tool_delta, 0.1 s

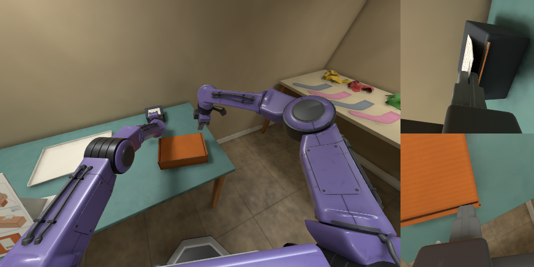R -1 489 510, -16 98 12, -13 -14 98, 0. L -290 535 670, -33 29 90, 10 96 -27, 0. Base. Camera 638, 0 72 69, 100 0 0

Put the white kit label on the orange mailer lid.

R500500500500500500501 L500472478511500500499 B500500500
